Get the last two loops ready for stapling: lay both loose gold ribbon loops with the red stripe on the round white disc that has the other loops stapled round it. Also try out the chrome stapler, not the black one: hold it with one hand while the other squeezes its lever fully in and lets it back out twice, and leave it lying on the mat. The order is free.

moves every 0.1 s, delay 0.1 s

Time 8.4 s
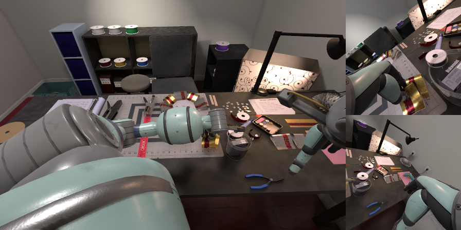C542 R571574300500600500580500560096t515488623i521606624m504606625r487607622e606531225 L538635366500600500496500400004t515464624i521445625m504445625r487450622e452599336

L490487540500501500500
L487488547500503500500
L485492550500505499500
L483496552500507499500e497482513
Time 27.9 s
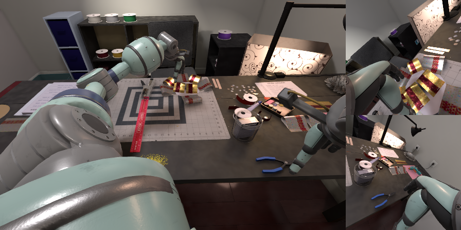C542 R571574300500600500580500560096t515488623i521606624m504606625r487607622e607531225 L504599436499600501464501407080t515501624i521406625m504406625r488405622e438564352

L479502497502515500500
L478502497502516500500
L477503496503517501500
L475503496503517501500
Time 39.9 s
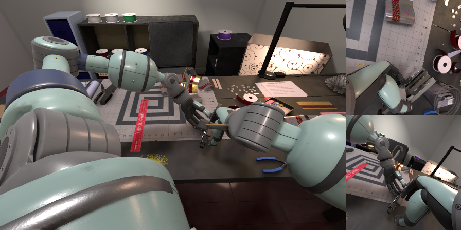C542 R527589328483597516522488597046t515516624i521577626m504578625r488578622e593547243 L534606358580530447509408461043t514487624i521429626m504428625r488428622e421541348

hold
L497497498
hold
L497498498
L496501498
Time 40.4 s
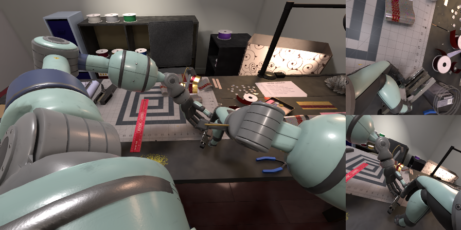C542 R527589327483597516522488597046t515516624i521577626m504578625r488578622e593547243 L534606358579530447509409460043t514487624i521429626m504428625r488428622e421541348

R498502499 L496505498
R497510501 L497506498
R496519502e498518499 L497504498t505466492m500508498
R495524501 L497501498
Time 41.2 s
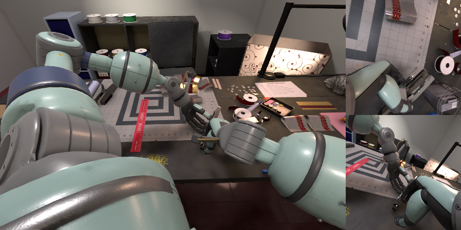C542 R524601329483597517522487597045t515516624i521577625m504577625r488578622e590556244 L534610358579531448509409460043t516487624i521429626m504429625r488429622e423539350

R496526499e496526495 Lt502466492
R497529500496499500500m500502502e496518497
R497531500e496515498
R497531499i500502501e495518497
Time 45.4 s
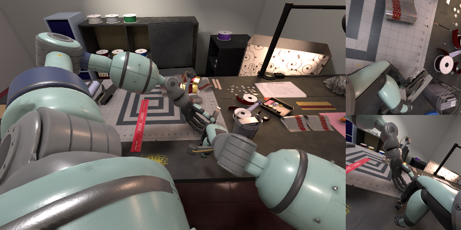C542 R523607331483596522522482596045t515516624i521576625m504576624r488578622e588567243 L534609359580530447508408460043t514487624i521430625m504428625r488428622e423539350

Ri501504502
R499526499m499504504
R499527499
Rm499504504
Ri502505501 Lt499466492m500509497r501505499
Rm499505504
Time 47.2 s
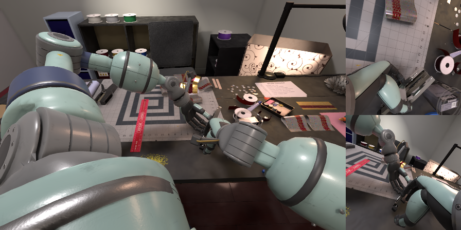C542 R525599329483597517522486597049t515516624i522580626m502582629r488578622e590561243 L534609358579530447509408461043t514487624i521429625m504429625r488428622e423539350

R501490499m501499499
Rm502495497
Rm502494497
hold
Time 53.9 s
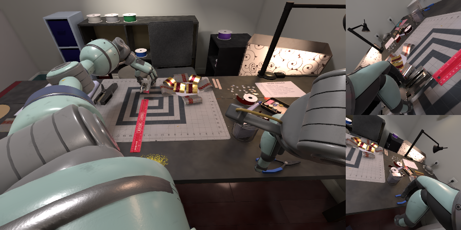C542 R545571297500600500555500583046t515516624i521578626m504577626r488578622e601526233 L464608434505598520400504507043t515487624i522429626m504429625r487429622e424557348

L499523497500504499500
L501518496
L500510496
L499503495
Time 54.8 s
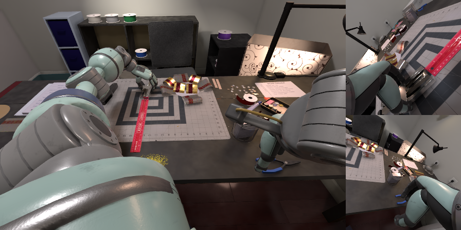C542 R545571297500600500555500583046t515516624i521578626m504577626r488578622e601527233 L464617435507598520401505512043t514487624i522429626m504429625r488428622e432563351

Lt500501500i500499500m500499500r499500500
Lr500499500
Lt501500500i500499500m500499500
Lt500501500i500499500m500499500r500499500
Lt500504500i500496500m500496500r500496500
Lt501506500i500489499m500492500r500490500
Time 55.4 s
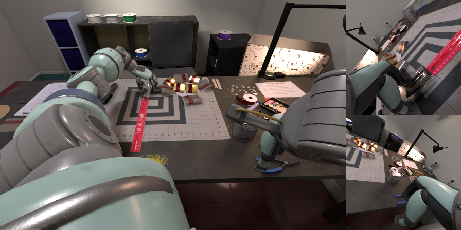C542 R545571297500600500555500583046t515516624i521578626m504577626r488578622e601526233 L464617435508598520401505512048t514489624i522427626m504426625r488427622e433563351

Lt501508500i500488499m500490500r500488500
Lt501511500i500489500m500489500r500489500
Lt501512499i500492500m500491500r500492500
hold
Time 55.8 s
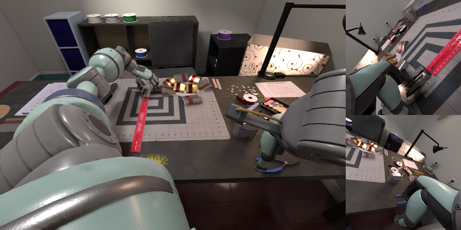C542 R545571297500600500555500583046t515516624i521578626m504577626r488578622e601526233 L464617435508598520401505512066t514496624i522414625m504415625r487414622e433563351

Lt502505500
hold
Lt502500500
Lt501498500
Lt501497500i499500500
Lt501496501
L499498495t501496501
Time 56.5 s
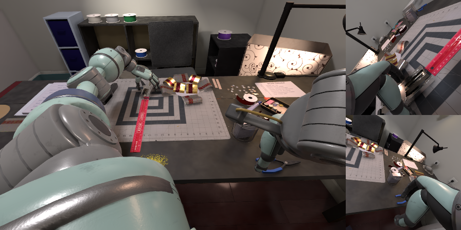C542 R545571297500600500555500583046t515516624i521578626m504577626r488578622e601526233 L463617435507598520401505512079t515504624i521409625m504410625r487410622e433563351

L499492495t501495501
L499484495
L499474495t500497500
L498469493
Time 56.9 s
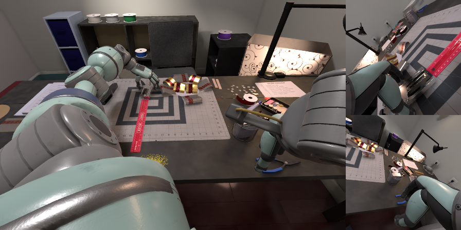C542 R545571297500600500555500583046t515516624i521578626m504577626r488578622e601526233 L464614434508598520401505512074t516499625i521409625m504410625r487410622e431562351

L497473489
L496478485t499499500
L497480483
L498480482
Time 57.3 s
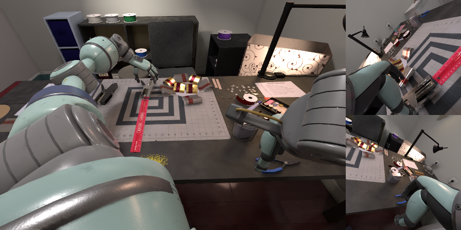C542 R545571297500600500555500583046t515516624i521578626m504577626r488578622e601526233 L463603432508598520401505512072t515497625i521409625m504410625r487410622e424556348

L498484482e489500493
L499489482e492506494
L500490482
L500489484
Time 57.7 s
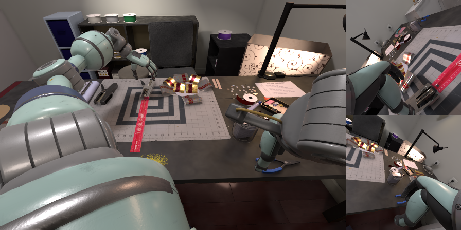C542 R545571297500600500555500583046t515516624i521578626m504577626r488578622e601526233 L463596427507598520401505512072t515497625i521409625m504410625r487410622e417555345

L501489484
L501489485
L500489486e502506499
L499491488
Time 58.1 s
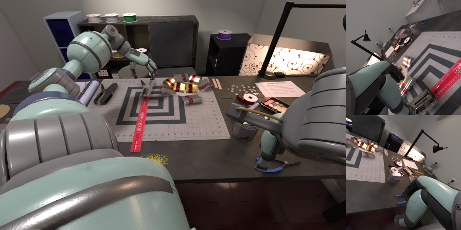C542 R545571297500600500555500583046t515516624i521578626m504577626r488578622e601526233 L464592422508598520401505512072t515497625i521409625m504410625r487410622e414560341

hold
hold
hold
hold
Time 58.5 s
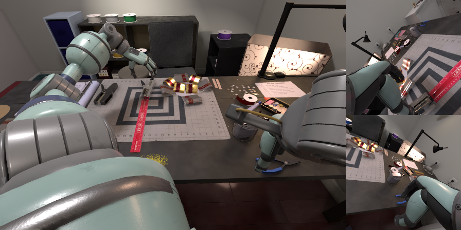C542 R545571297500600500555500583046t515516624i521578626m504577626r488578622e601527233 L464590420508598520401505512072t515497625i521409625m504410625r487410622e414563340

hold
hold
hold
hold
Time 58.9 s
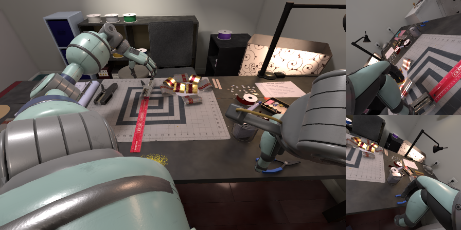C542 R545571297500600500555500583046t515516624i521578626m504577626r488578622e601527233 L464590420508598520401505512072t515497625i521409625m504410625r487410622e414563340

hold
hold
hold
hold
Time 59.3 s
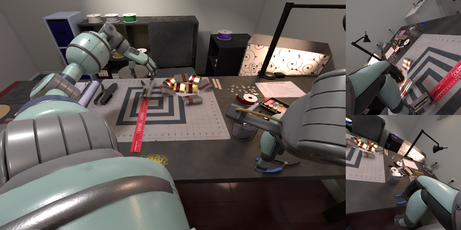C542 R545571297500600500555500583046t515516624i521578626m504577626r488578622e601527233 L464590420508598520401505512072t515497625i521409625m504410625r487410622e414563340

done
